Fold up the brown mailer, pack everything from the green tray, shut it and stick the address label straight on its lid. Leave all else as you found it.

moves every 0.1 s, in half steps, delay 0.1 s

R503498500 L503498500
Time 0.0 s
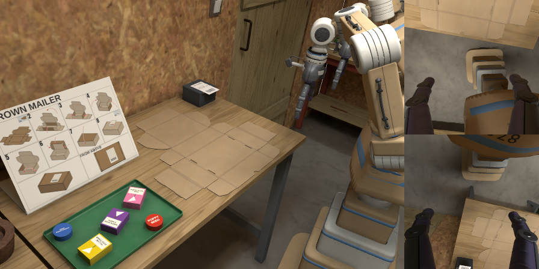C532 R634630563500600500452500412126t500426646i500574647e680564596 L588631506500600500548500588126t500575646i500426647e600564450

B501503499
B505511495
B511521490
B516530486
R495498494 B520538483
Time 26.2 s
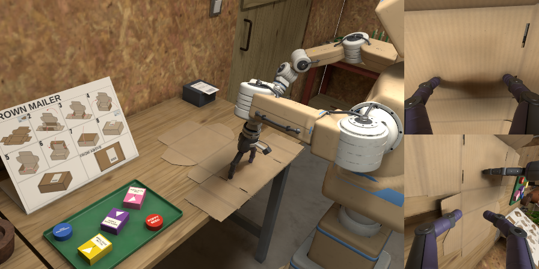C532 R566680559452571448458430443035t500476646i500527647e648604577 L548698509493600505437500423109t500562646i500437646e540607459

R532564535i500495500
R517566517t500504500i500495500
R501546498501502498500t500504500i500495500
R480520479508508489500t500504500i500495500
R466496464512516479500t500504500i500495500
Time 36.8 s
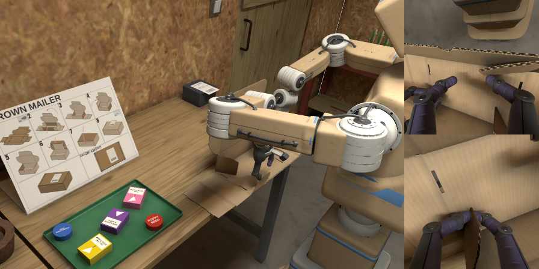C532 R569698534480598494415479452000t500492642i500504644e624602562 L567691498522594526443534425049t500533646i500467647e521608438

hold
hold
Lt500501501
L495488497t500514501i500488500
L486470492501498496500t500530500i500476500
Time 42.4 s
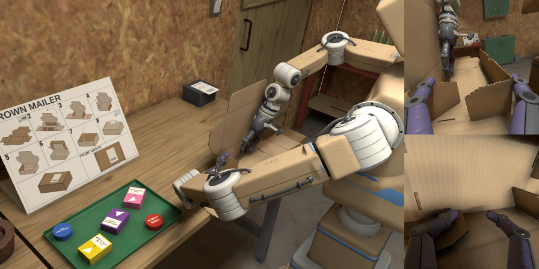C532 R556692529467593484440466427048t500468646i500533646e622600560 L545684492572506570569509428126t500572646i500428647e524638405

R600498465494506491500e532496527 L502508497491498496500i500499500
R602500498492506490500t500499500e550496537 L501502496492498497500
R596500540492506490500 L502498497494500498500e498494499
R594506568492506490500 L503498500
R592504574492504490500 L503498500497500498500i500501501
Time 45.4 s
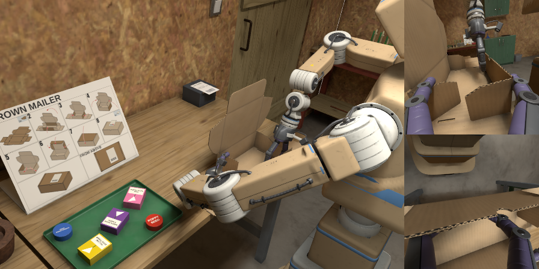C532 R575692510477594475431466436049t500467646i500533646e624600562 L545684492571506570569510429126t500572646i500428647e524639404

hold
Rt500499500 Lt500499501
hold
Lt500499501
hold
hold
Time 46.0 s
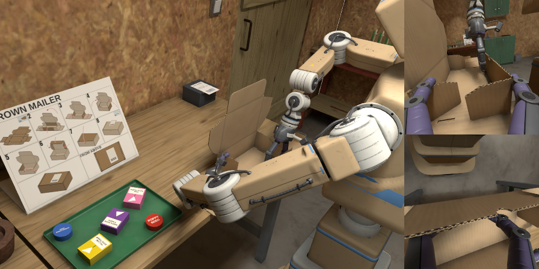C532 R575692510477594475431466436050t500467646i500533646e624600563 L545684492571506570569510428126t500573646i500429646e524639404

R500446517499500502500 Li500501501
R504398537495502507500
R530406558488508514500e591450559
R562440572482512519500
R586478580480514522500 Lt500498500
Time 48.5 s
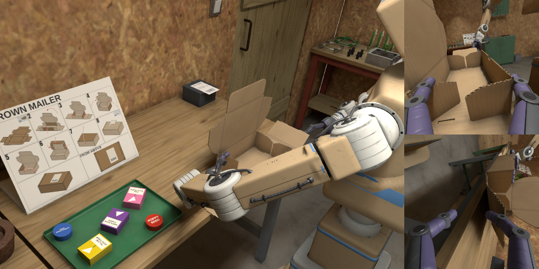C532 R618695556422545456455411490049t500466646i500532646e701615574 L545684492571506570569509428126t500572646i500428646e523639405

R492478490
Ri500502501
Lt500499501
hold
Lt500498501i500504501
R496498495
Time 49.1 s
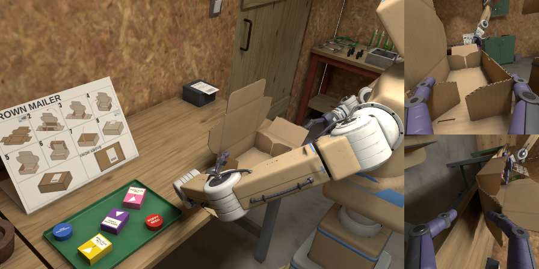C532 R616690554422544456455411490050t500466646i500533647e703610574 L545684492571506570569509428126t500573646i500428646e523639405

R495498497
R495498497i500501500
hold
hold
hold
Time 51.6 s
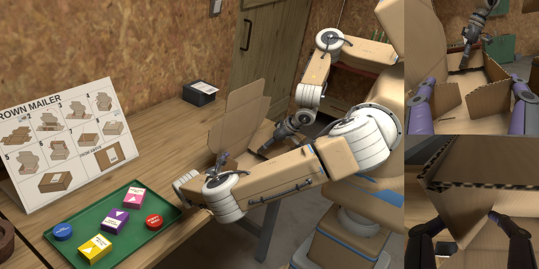C532 R572693535463584539432504427053t500466646i500536647e612595548 L544684492571507570569510429125t500571647i500429648e523638404

Ri500496499 L507498500t500492502
Ri500497499 Lt500496500i500506501
Lt500499500i500500499
R504500501t500505499i500490498 Lt500502499i500496499
R512504511t500519496i500473492 Li500495499
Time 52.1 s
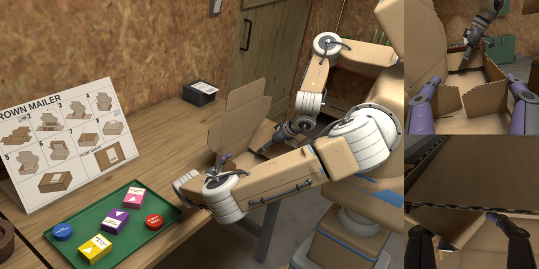C532 R572693536463583543431506428050t500466646i500532647e608596541 L544684492571507570569509429113t500566648i500436649e523638403

R521510519t500531489i500458482 Lt500500499i500498499
R519510518t500530487i500459479 L504500501497500500500
R514508512t500526488i500469484 Li500500499
R510504507t500522491i500477490 Li500499499
R508504506
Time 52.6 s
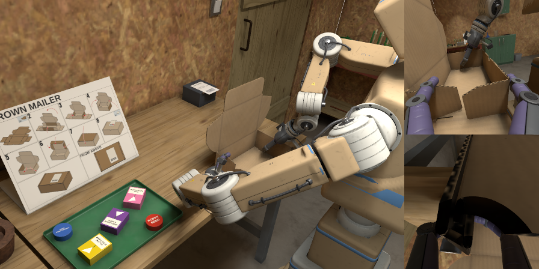C532 R575695539463583542431506428003t500488640i500507639e610598544 L544684492571507570569509429118t500567647i500433648e523638403

Ri500474487
Ri500473485 Lt500504500i500497500
R503508502500502500500i500472485
hold
Lt500502500i500496499
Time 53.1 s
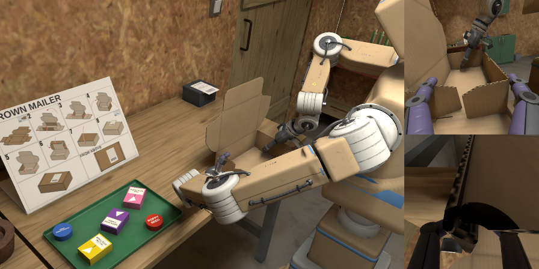C532 R576695539463582543430506428003t500489641i500508640e610598545 L545684492571507570569509429123t500571647i500431648e523638403

hold
Li500496498
hold
R502498501500500500500 L503498500500500500500
hold
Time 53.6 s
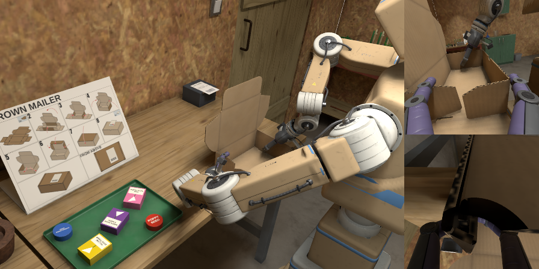C532 R576695539463582543430506428003t500489642i500508641e610598544 L545684492571507570569510428126t500572647i500428647e523638403

Rt500523487i500471484 L503498500i500498499
hold
hold
hold
R503506502 L507502497497500498500i500501500
R504510505 L508504499495500497500i500501501
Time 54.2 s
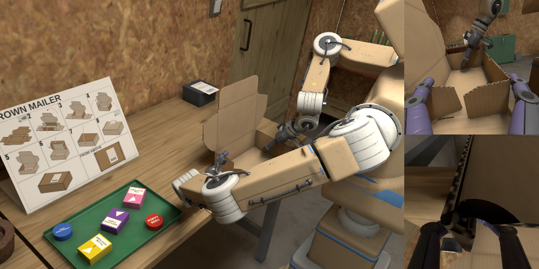C532 R576694539463582543430506428003t500489642i500508641e610597544 L544683492571507570569510429126t500572647i500426646e523638403

R504510505498500499500 L508504499
L506504499495500497500i500502501
Li500503501
Rt500522488i500468480 Li500503501
R505510503500500503500t500520490i500471483 Li500503501
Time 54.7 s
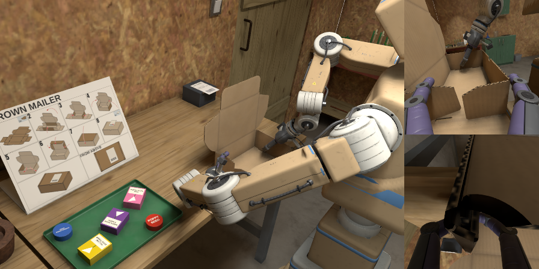C532 R576695539463582542431505428003t500489642i500508641e610598545 L545683492571507570569509429126t500572647i500427646e523638403

R507510505509498519500t500515494i500478490
R507512505515494530500t500510496i500484494
R505516503511494522500t500507498i500488496
R502522504t500505499i500491498 Li500502501
R502526504t500504499i500492498
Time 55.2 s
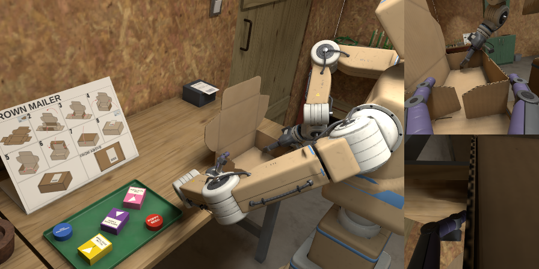C532 R576695540449572546433500426004t500488642i500509642e608604541 L545684492571507570569509429126t500572647i500428646e523639403

R502522504t500503499i500494498 Li500502501
R502520504t500502500i500495499
Rt500504500i500494499
R501512506t500504499
R500506507
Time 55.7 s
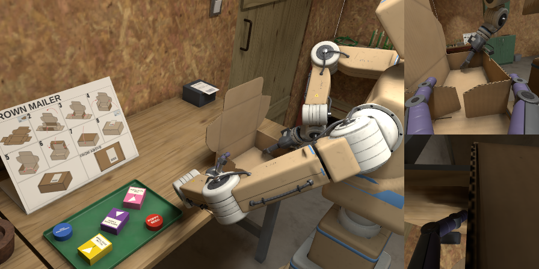C532 R576697539450574545433500426006t500487644i500509643e609604542 L545684492571507570569508428126t500572647i500430647e523639404

Rt500505499 Li500499500
hold
R501508506505500506500t500504499 Li500498499
Rt500505498i500493498 Li500498499
Lt500500499
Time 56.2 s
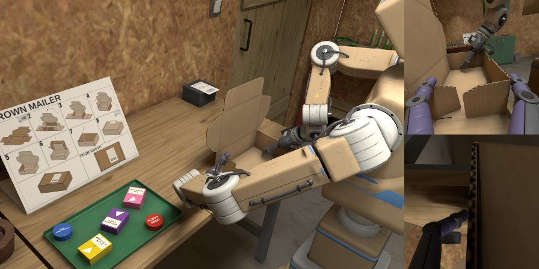C532 R576697539450574545433500426005t500488645i500509644e609604542 L545684492571507570569508428126t500572647i500430648e523639403

Li500497499
Rt500507497i500489496 L507498497t500495499i500504499
Rt500516492i500476488 L514478490t500488500i500510499
Rt500525486i500465477 L516460477499500504500t500488500i500511499
Rt500525485i500465476 L488468443509500526500t500490500i500511500
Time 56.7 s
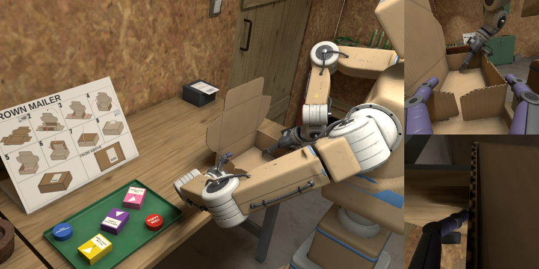C532 R576697539450574545433500426004t500488644i500508644e609604542 L546681490571508570569508428111t500564646i500436647e523638401

R500508507505498506500t500525486i500466477 L460492411518500547500t500494500i500512500
R500508507504496505500t500524486 L446500396523502558500t500495500i500513500
Ri500466478 L444504392523502562500t500495500i500512500
R500508507505498506500 L445504393524502560500t500494500i500512500
R500506507507496505500 L446508396524502560500t500493500i500512500
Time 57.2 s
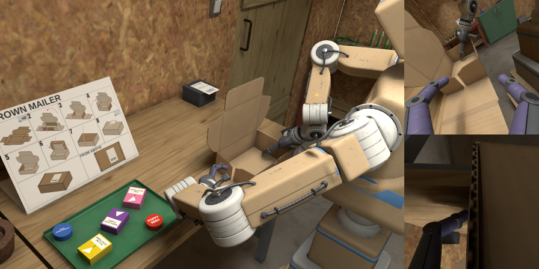C532 R576697539449574544434499424003t500489644i500508644e610604543 L534680465562528573555551434083t500553646i500454646e520625377

R500508507 L451532410522502559500t500492500i500512500
R501508508504496505500 L459552423520502555500t500492500i500505500
L478538455512502535500t500492500i500505500
L494512488t500492500
Lt500499500i500502500
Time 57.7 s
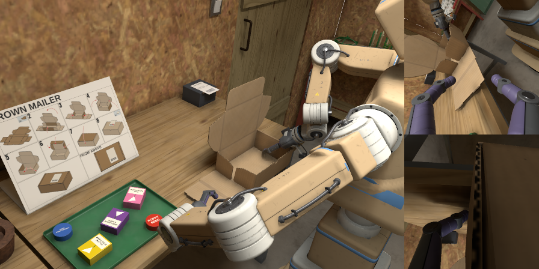C532 R576697539448574543436500423003t500489644i500508644e610603544 L523689445548540578525579444059t500541646i500465647e524617363

Lt500492499i500515497
Rt500523487i500467479 L504496501t500495500i500501500
hold
L493522493505500511500i500493501
L478566480511502530500
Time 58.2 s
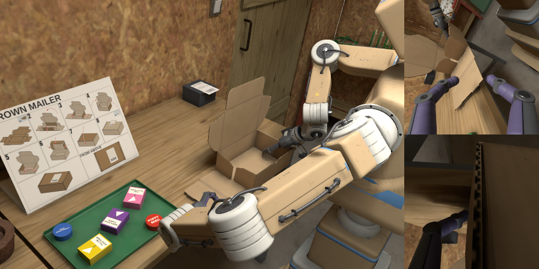C532 R576697539448574543436500423003t500489644i500508644e610603544 L523690445547541578524580444048t500534646i500469646e525617363

L481598482516504540500
L500612500517504541500
L520594521512502532500
L530556538
L526514536499498504500
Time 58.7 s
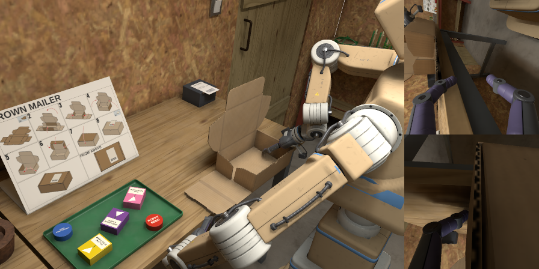C532 R576697539448574543437500423003t500489644i500508644e610603544 L522714446537543582497589455050t500534646i500467646e527632370

L515484520e495488497
L508452506
L510416507
L516398516
L525396527
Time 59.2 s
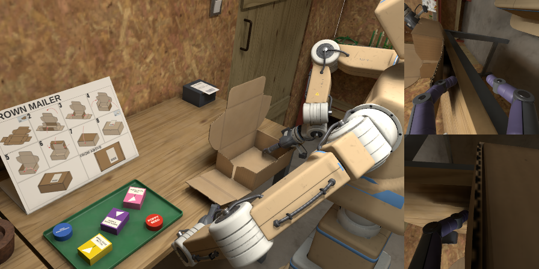C532 R576697540448574543437500423003t500489644i500508644e610603544 L525703451536544582496589454050t500534646i500467646e526626366

L524422524
L514462512
Li500499501
hold
L503498500
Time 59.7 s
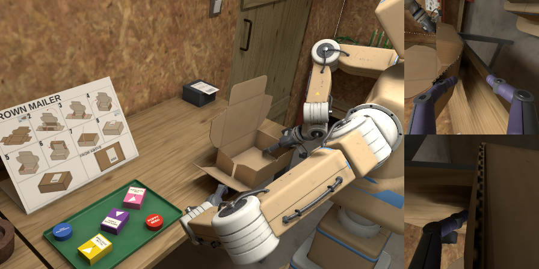C532 R576697540447574542437499422003t500489644i500508644e610603545 L529690455536544582496589454049t500534646i500468647e526617361

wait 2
L503496502
L502496504i500498500
hold
Li500498499
hold
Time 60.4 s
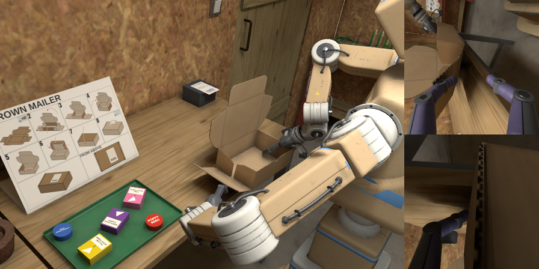C532 R576697540447574542437499422003t500489644i500508644e610603545 L529690455536544582496589454050t500534646i500467647e526618361

L503494507500502503500
L503478538503508507500
L506464572504516508500
L518464586505522511500
L532472581504526512500
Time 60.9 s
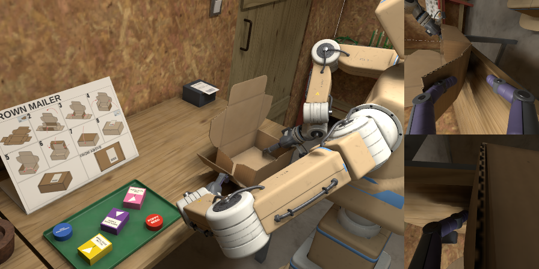C532 R576697540447574542437499422003t500489644i500508644e610603545 L529685465541543580488590457050t500534646i500467646e523619366

L537480580502526514500e472510575
L537484577504526515500i500498501e474506579
L531484568505526513500
L523486558500522514500
L520486548482512526500
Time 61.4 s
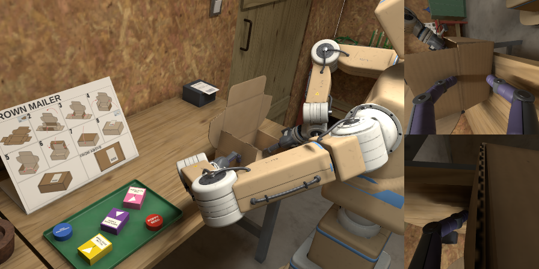C532 R576697540448574542437500423003t500489644i500508644e610603544 L538681485555546570468589467050t500534646i500467646e516622385

L519488543465500539500i500498501
L517498539458494549500i500495502
L512508532458492556500i500495502
L513516526466488559500
L514522525470486564500e515464625
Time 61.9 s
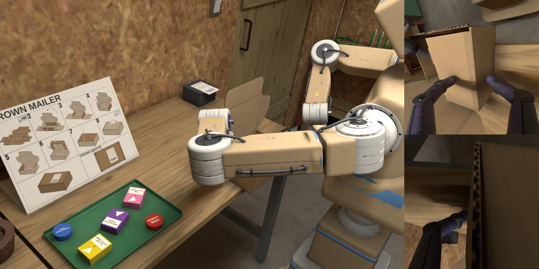C532 R576697540448574543436500423003t500489644i500508644e610603544 L540682495528582550439555443053t500534646i500465647e512613405

Rt500523488i500469480 L511526522477484567500e533474638
L510532521485480570500i500502500e557486649
L507538517491476569500i500503500e591488663
L502540514495474567500i500504500e622492664
L499522509498484545500t500495499i500507498e593498604
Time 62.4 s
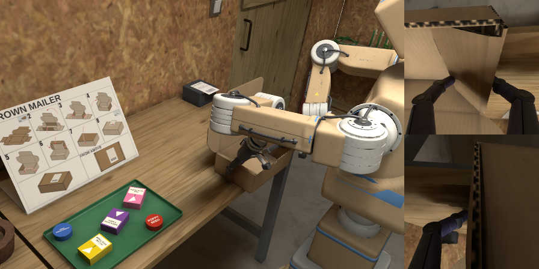C532 R576697540448574543436500423003t500489644i500508644e610603544 L540691500466588535433504426054t500534646i500463647e524607442

Rt500522488 L500504503t500493499i500509498e538498536
Ri500469481 Lt500492499i500509498e507500507
L501500498500498500500t500491499i500510499
Li500511498
Lt500494499i500506499
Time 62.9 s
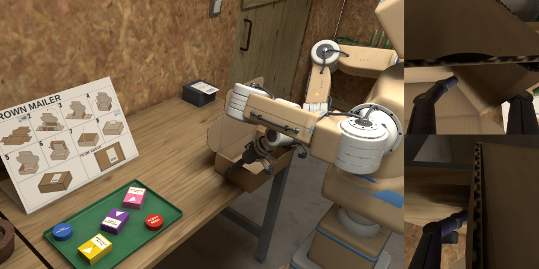C532 R576697540448574543436500423003t500489644i500508644e610603544 L540693501454583532437495423045t500531646i500469646e535606455

Lt500496499i500501500
Lt500497499i500499500
L500502497t500490497i500508498
L491508489t500486497i500514497e493490495
L483512483t500485496i500517496e491490491
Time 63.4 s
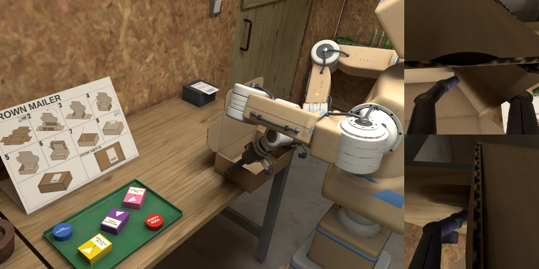C532 R576697540448574543436500423003t500489644i500508644e610603544 L539693500454583532437495423040t500528645i500471646e535607455

L487510484t500487497i500518495e490496490
L491506489t500489497i500517495
L494502491t500491498i500519494
Lt500492498i500521494
L496502495t500492498i500523493
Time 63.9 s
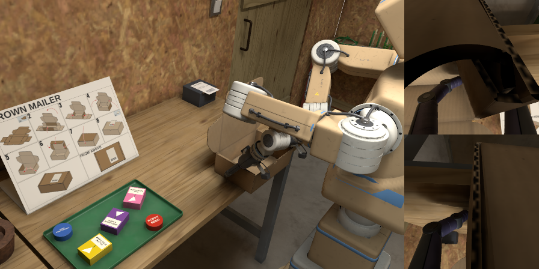C532 R576697540448574543436500423003t500489644i500508644e610603544 L537695498454583533437496423022t500516643i500477645e533605454

Lt500491497i500524492
Ri500470481 L498504496t500490497i500525491
Lt500489496i500527490
Li500527489
Lt500488495i500528489
Lt500487494i500529488
L496504495501502498500t500486494i500530487
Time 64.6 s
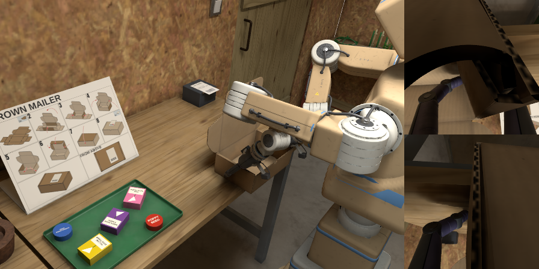C532 R576697540448574543436500423003t500489644i500508644e610603544 L537695498454582533437496423021t500515643i500478645e533605453

L496502495507508493500i500531486
L496502492514514488500t500485493i500532485
L497500491516516484500
L499500492516516484500t500483493i500535483
L500498493516516484500t500483493i500534482
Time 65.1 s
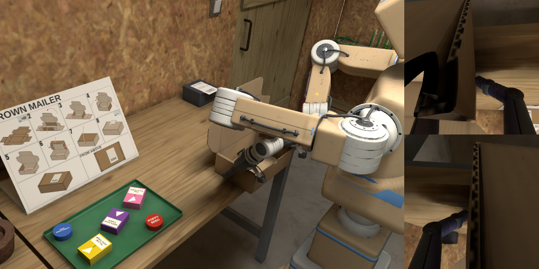C532 R576697540448574543436500423003t500489644i500508644e610603544 L536695497466582545430510430011t500511641i500484644e524604443

L502494497515514486500t500483493i500530483
Lt500482492i500528485
Lt500481491i500531482
hold
Lt500480489i500533478
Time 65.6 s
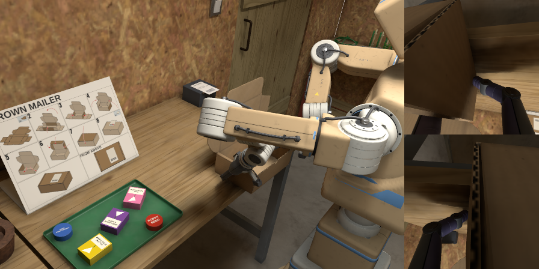C532 R576697540448574543437500423003t500489644i500508644e610603544 L536695496475581554426520436003t500508642i500489644e517605430

R500504503t500517491i500475486 L506498502501496506500t500483492i500529483
R500500503t500513494i500481490 L506502502499488519500t500489495i500522488
R500496503t500511495i500484492 L507502505497482529500t500493497i500516492
Rt500509496i500487494 L505504506496480534500t500495499i500513494e578548598
Rt500507497i500490496 L505506506498482530500t500497499i500510495e579544589
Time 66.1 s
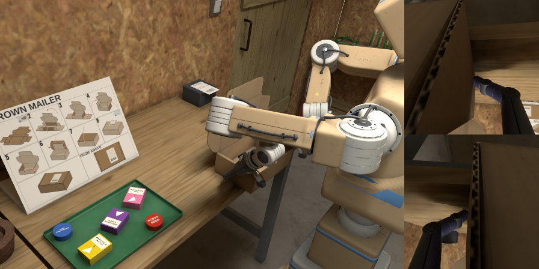C532 R576697540448574543436500423004t500488645i500508645e610603544 L536695497459576550430508429003t500509642i500489644e522608439

Rt500503499i500496499 L504510505t500497500i500508497e551522550
Ri500495498 L502514501t500497499i500505498e522506518
R500498500t500503499i500497499 L500518500i500503500
Rt500502499i500498499 L500520500t500494499i500504500
Ri500499499 Lt500495499i500505499
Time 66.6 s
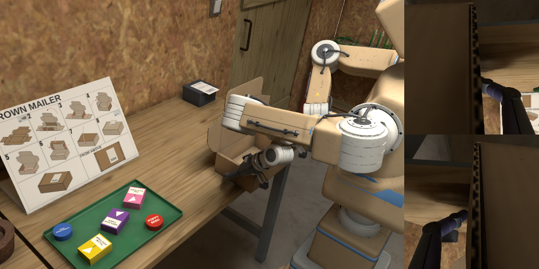C532 R576697540447573543437500423006t500487645i500509645e610604544 L536697497449573546433501425005t500511644i500489644e532613451

L498512499i500506498
Rt500503499i500497499 L497500500
Rt500504499i500496499 L497494500t500494498
Ri500494498
Rt500505498 Li500507497
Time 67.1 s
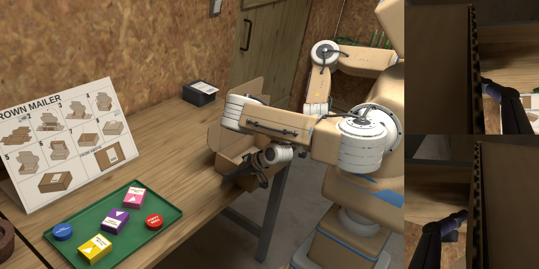C532 R576697540447573544437500423006t500487645i500509645e610604544 L536697497450573546434501425005t500511645i500489645e532612451

Rt500506498i500493497 Lt500495498i500506498
Li500507497
Rt500507498i500492497 B501503500
B506511500
Lt500496499i500506498 B512523499
